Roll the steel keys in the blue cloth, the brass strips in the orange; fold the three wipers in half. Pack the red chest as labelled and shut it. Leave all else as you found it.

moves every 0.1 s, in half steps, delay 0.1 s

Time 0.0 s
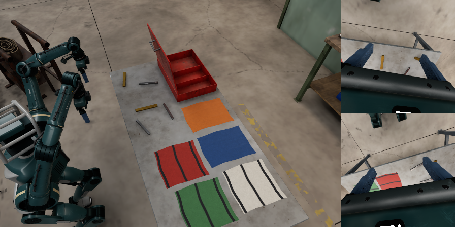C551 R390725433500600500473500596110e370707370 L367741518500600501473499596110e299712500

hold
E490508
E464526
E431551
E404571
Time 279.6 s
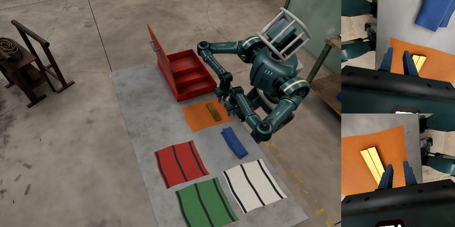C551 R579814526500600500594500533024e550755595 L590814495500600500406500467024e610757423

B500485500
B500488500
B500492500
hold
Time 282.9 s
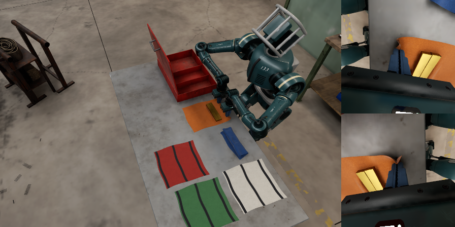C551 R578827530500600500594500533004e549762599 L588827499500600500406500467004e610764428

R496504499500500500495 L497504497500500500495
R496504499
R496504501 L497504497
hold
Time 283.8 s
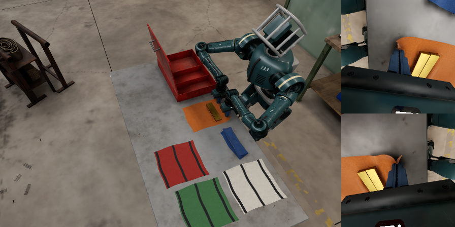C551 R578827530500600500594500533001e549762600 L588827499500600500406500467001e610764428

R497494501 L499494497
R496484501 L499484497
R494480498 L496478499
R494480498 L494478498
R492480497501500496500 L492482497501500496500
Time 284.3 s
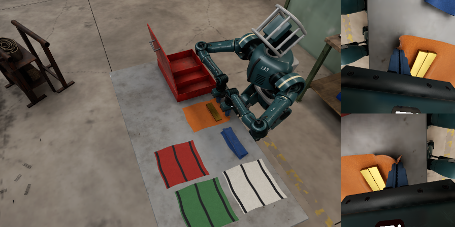C551 R577824530500600500594500533001e549760600 L587824499500600500406500467001e609762428

R492482499503500492500 L491482497503500492500
R489484496503500492500 L491484495503500491500
R487484495503500492500 L489484496503500491500
R487484495503500491500 L487486495503500491500
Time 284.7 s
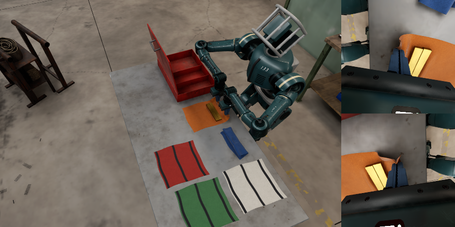C551 R575820529505600501594495533001e549759600 L585820498505600502406506467001e609760427

R484486496503500491500 L487488495503500491500
R483490494506500489500 L485490495503500491500
R483494494507500487500 L483492494502500488500
R481494493505500487500 L481494493504500484500
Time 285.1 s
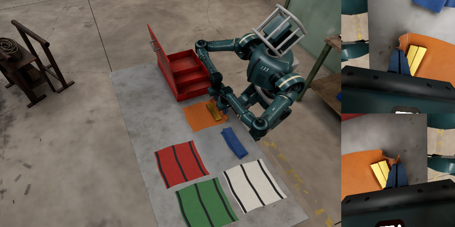C551 R571817528513599505593486533001e548758599 L582817497513599505407513467001e609759428

R479494494505500487500 L481494493505500485500
R477494492505500485500 L479496493505500487500
R477496492505500487500 L479498493505500487500
R486498497503500492500 L487498495e494492504
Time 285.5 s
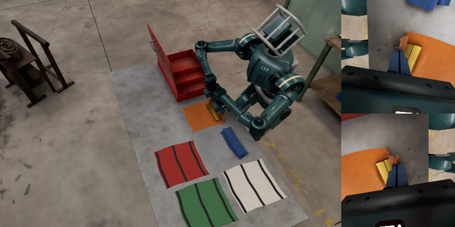C551 R566815526525596509591474532001e548758597 L577816495525596509409527468001e607760430

Re499492497 L496500499501500498500e497492501
R500500500
hold
hold
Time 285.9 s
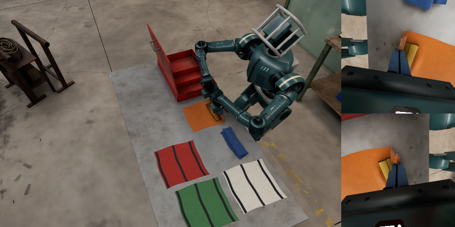C551 R566815526526596509591473532001e548757596 L576816495526596509409527468001e607759430

hold
R492502497503500492500 L493500495503500492500
R485504495505500485500 L487502493505500485500
R482504496509500482500 L485506495504500482500
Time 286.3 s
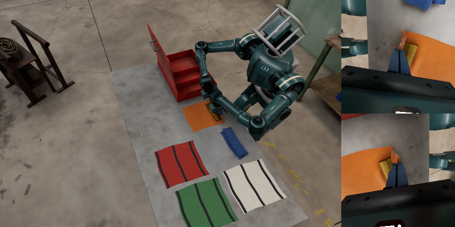C551 R563816525533594511588465531001e548758595 L575816494533594512412535469001e606760431

R484506496508500484500 L485506495504500482500
R485506495506500483500 L487506495506500483500
R485506495506500483500 L487506495506500483500
R486508497506500483500 L487506495506500483500
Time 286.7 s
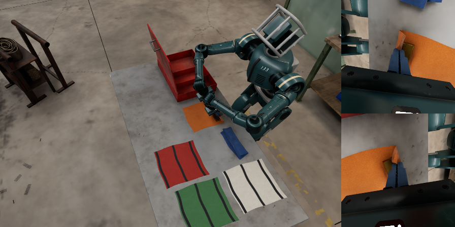C551 R560817524544589515584454529001e548761590 L572817493543589515416546470001e603762435

R488510498506500483500 L489508494506500483500
R487510495506500483500 L489510496506500483500
R489510496507500486500 L489510496506500483500
R490512499508500484500 L489512496504500482500
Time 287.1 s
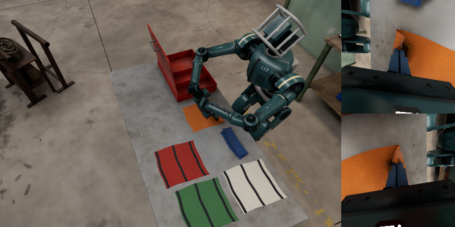C551 R558819523555581519577442527001e549764584 L569819493555581520423558473001e600766440

R490512499505500485500 L491512495504500484500
R494508498503500491500 L495508496503500492500
R498504499
L500500500500500500500
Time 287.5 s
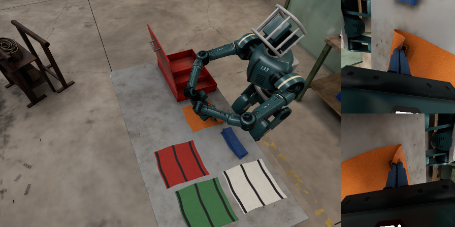C551 R557821523561576521572436525001e550767581 L568821492560577522428564475001e599767443

L500500500
hold
R499500502500500500510 L501500498500500500510
R499498502500500500505 L500500500500500500506
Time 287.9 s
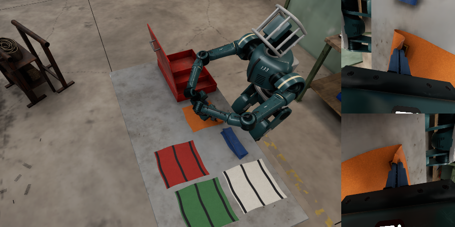C551 R557821523561577521572436525008e550767581 L568821492560577522428564475003e599767443

R502498501 L502500501500500500505
R503500499500500500497
hold
hold
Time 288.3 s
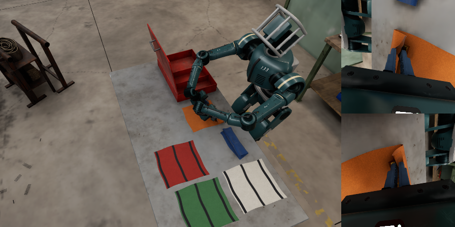C551 R557821523561577521572436525006e550767581 L568821492560577522428564474011e599768443

hold
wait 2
R498500499
R496502499 L496502499
R494504498 L492504497
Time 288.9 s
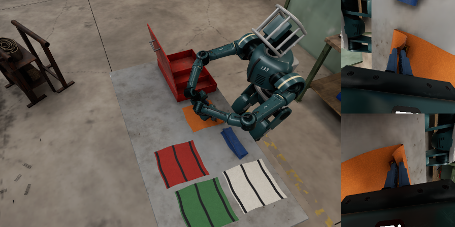C551 R556821523561577521572436525006e550767581 L568821492560577522428564475007e599768443

R492506497 L492506497
R492504497 L491506497
R491504497500500500504 L489504496500500500503
R489502496499500504500 L489502496499500504500
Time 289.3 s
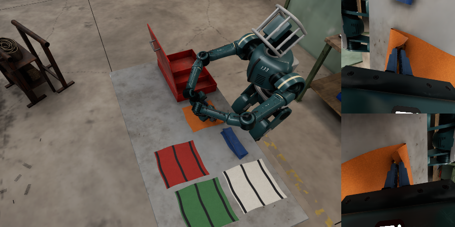C551 R555822522561577521572436525009e550767579 L566822491561577522428564474010e598768445

R487502495497500508503 L487502495497500508500
R485500495497500509500 L483500494497500509500
R485500495497500508500 L482500496497500508500
R491500497498500506500 L489500496498500506500
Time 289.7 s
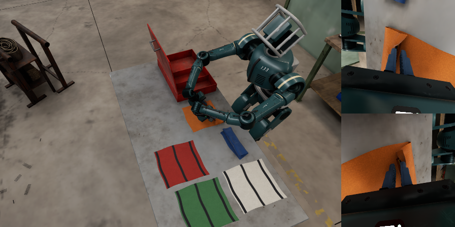C551 R551822521556581520576441526012e550766579 L562822490556581520424559473010e597767445

L496500499499500502503
hold
hold
hold
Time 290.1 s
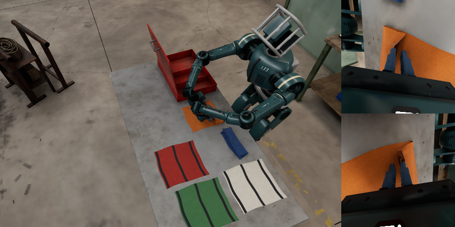C551 R551822521555581519577441526012e550766579 L562822490555581520424559473013e597767445

hold
R489492496498500506504 L489492496497500508503
R479484493495500513508e494476504 L477484494495500515507e498474495
R474482491494500517500 L471482492494500517500
R468488489493500519500 L467488490493500519500
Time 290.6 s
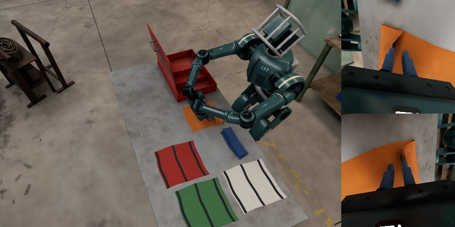C551 R547819519547587517582450528020e549762579 L557819489547587516418550471020e597763444

R459492485492500523500 L458492487492500523500
R451494482490498528504 L450494484490500528504
R443496482489498530500 L443496482489500530500
R437498480489500530500 L438498478489500530500
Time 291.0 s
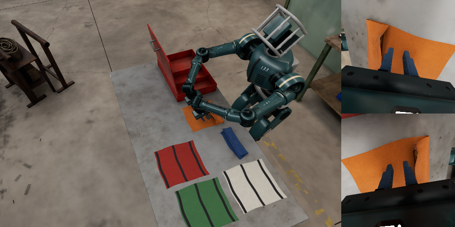C551 R535818516528596510590471532024e549758579 L546818485527596510410529468024e596759444

R436500477489500530500 L436498477489500530500
R438498478489500530504e500482500 L438498478489500530504
R445498480489500530500e497482503 L445498480489500530500e501484498
R455500484490500528500 L455500484490500528500e505486491
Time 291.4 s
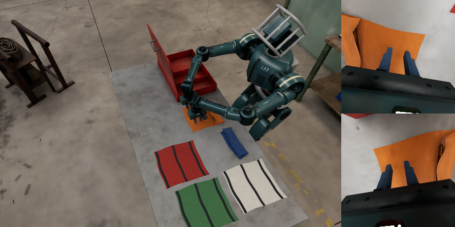C551 R522818511505600502594494533028e548755579 L533818480505600502406505467028e596756445

R466504488493500519500 L466506488494500517500e503494499
R476510491 L477512492498500506500
R485520495 L485520495
R491524497 L489524496
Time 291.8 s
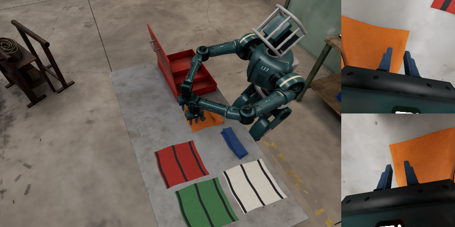C551 R517821509500600500594500533028e549756577 L528821478500600500406500467028e595756446

R494516498 L494516498
hold
hold
hold
R508508503 L504508501
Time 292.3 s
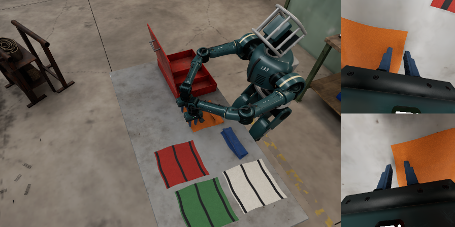C551 R517822509500600500594500533028e549757577 L528822478500600500406500467028e595758447

R513516505 L508516503
R513518505 L509516503
R508514503 L506514502
R504510501 L504512501
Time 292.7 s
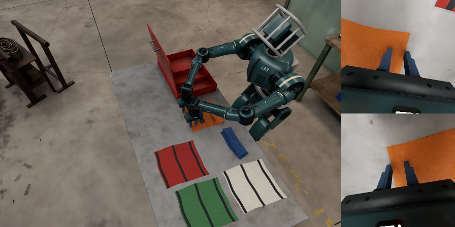C551 R519825510500600500594500533028e549759578 L529825479500600500406500467028e595759446

R501508503 L502510501
R499506502 L500506500
R500506500 L500504500
hold
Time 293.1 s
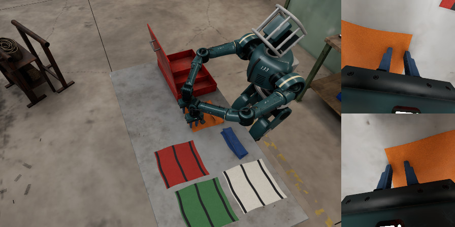C551 R519827510500600500594500533028e549759578 L529827479500600500406500467028e595760446

hold
hold
R502502501500500500493 L500502500500500500495
R504502501 L502502501500500500490
R504504501501500498493 L504502501
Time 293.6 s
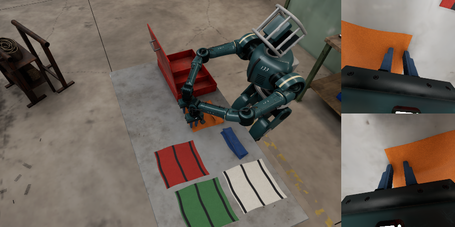C551 R520827510499600500594501533021e549759579 L530827479500600500406500467018e595760446

R504504501501500498492 L504502501500500500497
L504504501
R504502501500500500497 L504502501500500500496
R506502502 L504502501
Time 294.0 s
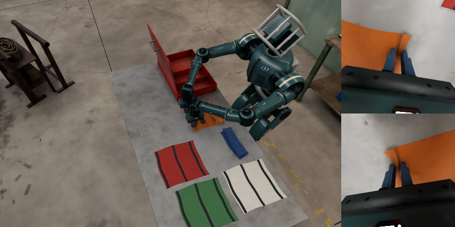C551 R521827510500600500594500533010e549759579 L530827479499600500406499467011e596760445

R504504501500500500497 L502502501501500498497
R504502501 L504502501
R504502501500500500497 L504502501500500500497
R504504501 L504502499
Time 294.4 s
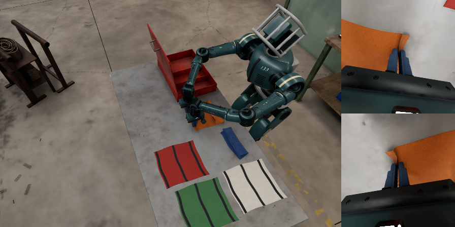C551 R521827511500600500594501533002e549759580 L531827480500600500406500467002e596760445

R504504501
L502502501
R503502503 L504502501
hold
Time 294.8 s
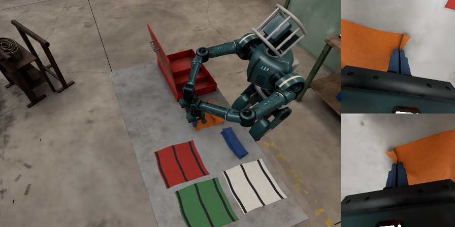C551 R522827511500600500594501533002e549759581 L532827480500600500406500467002e596760444

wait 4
R500500500 L500500500
R502496501 L502496501
R504490501 L502488501
R504484501 L504482501
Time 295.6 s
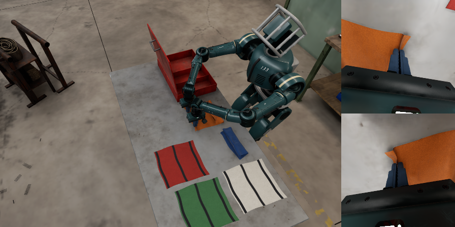C551 R523826511500600500594500533002e549759581 L532826480500600500406500467002e597760444

R504480501 L506480502
R506480502 L506480502
R510476501 L509478503
R511472504 L513472505
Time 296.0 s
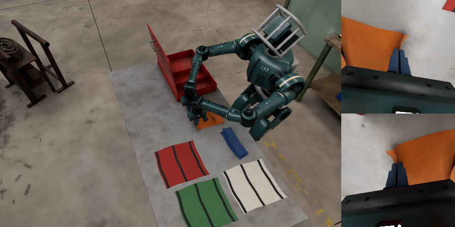C551 R524821512500600500594501533002e548757583 L534821481500600500406500467002e597758442

R515466505e497478509 L515466505
R519466507501500498500e497476509 L517466506
R513478505 L513480505e505486491
L504492501e501492498
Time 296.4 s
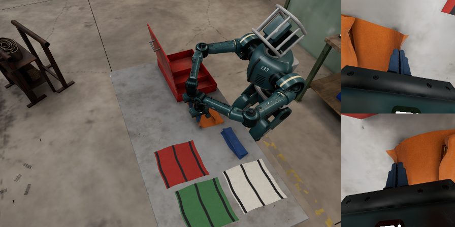C551 R527814513500600500594500533002e548752585 L537814482500600500406500467002e599754439

Le500494500
L500502500
hold
hold
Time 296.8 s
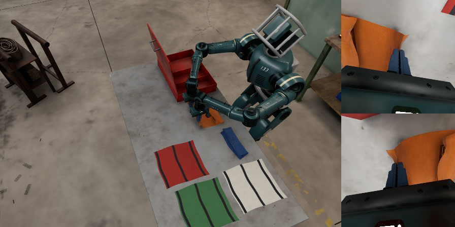C551 R527815513500600500594500533002e548752585 L537814482500600500406500467002e598753439

hold
R508478503 L508478503
R515458505 L517456506
R523450508 L524446509
R529452508 L530450511
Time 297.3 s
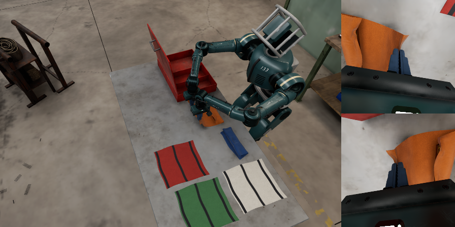C551 R530807514500600500594500533002e547749587 L540807483499600500406499467002e600750437

R538452513 L540450512
R547450517 L549450518
R556456520 L556454520
R563464520e501476526 L564464523e520476480
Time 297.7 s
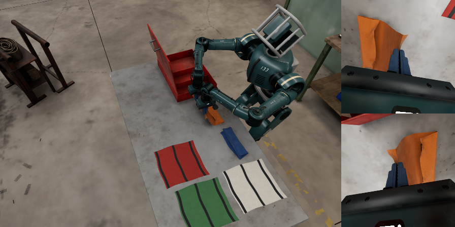C551 R539798517500600500594500533002e548744593 L549797486499600500406499467002e603745433

R567478522 L568476524501500498500
R566488524 L570486523
R568494524 L570492525
R570496523 L572498526
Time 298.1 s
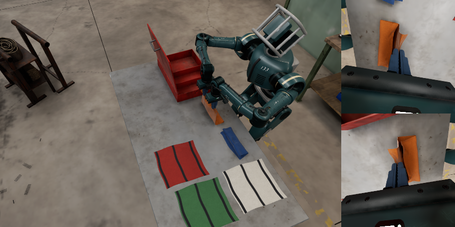C551 R553794522500600500594500533002e548742598 L564792491499600500406499467002e607743429

R570506523 L572508526
R568518524e501502509 L570518523
R562530522e501506504 L566530524
R556538520e499514504 L560540522
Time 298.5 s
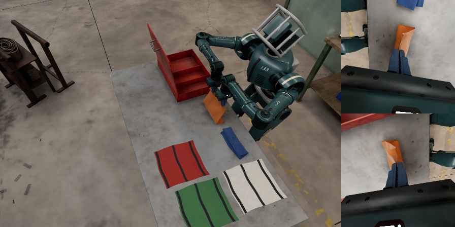C551 R570797528500600500594500533002e548742600 L582796497499600500406499467002e608744428

R551542518 L551544518
R543542515 L543544515
R538548512 L538548513e494522504
R533552510 L534554512
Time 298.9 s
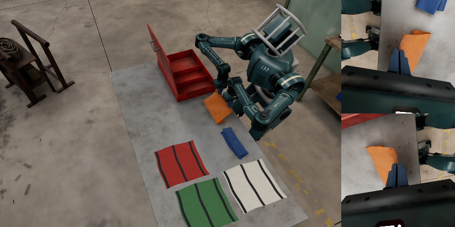C551 R580807531500600500594500533002e548748599 L592806501500600500406500467002e608749428

R526560509 L528564510
R523564508 L523566508
R517554506 L517556506
R513540505 L513540505
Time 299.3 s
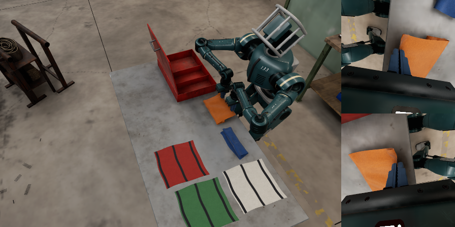C551 R585820533500600501594500533002e548756598 L597820503500600500406500467002e607757429

R509526503 L509526503
R506516502 L508518503
R502508501
hold
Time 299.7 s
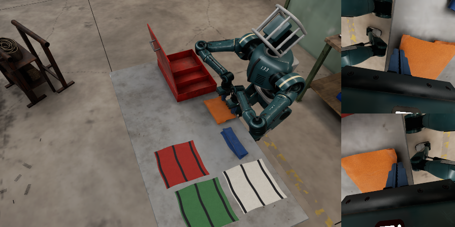C551 R586824533500600500594500533002e548758597 L598824503500600500406500467002e607760430

L500500500
hold
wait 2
R500500500500500500510 L500500500500500500510
R500500500500500500509 L500500500500500500509
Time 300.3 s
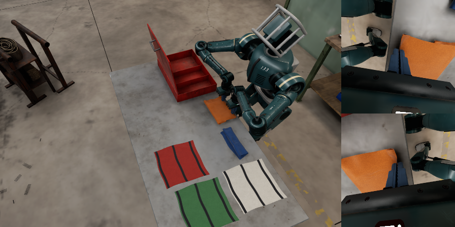C551 R586824533500600500594500533003e548758597 L598824503500600500406500467006e607760430

hold
hold
R500500500500500500511 L500500500500500500511
hold
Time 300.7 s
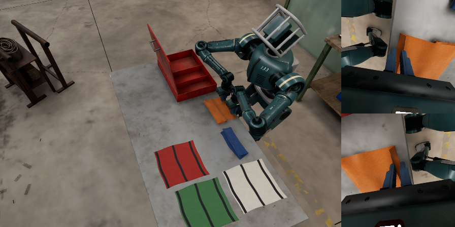C551 R586824533500600500594500533011e548758597 L598824503500600500406500467011e607760430

hold
hold
R500498500500500500504 L500498500500500500504
R500492500 L500490500
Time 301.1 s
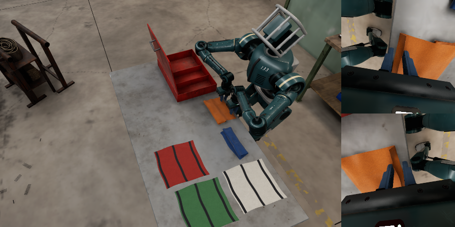C551 R586824533500600500594500533025e548758597 L598824503500600500406500467026e607760430

R500482500500500500504 L500482500500500500504
R500470500 L500470500
R500464500e497472501 L500464500
R500476500 L500476500
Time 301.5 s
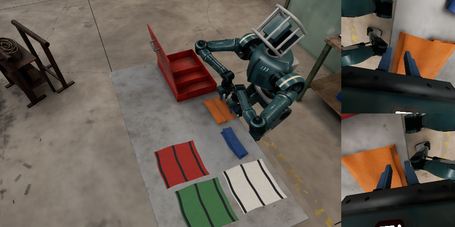C551 R587819533500600500594500533030e548754597 L598819503500600500406500467030e607757429

hold
R500500500
hold
R499498502 L496500501500500500510
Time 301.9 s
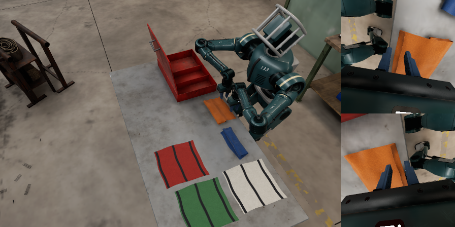C551 R587817533500600500594500533030e548753597 L598817503500600500406500467030e607756429

R499484515 L471498504
R496470528500500500497 L444496508500500500516
R495466537 L431496509e482490519
R495466537 L430496511500500500511e481486519
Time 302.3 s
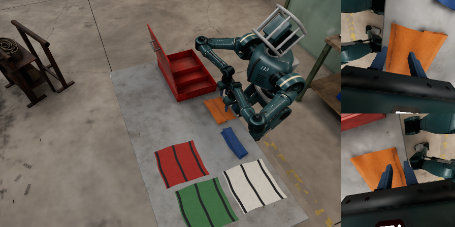C551 R586812539500600500594500533027e549750604 L588816504500600500406500467050e604755432

R496464535 L430496511e479490524
R496464535500500500497 L431496509500500500511e480500525
R496464535 L431494509e480498527
R497468533 L437496509
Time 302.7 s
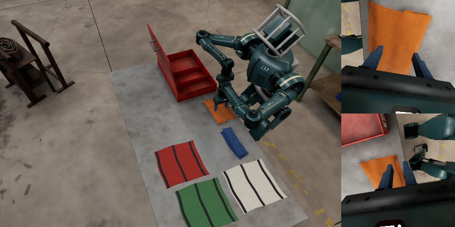C551 R585804547500600500594500533024e551745614 L573816507501600500406501467070e600754438

R497480520 L461498507
L487498502
hold
R500502500
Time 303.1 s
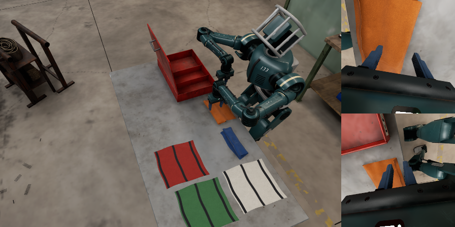C551 R585801549500600500594500533024e552744617 L568815507500600500406500467070e598754440

L500502500
L501512504
L499520508500500500503
L499522508
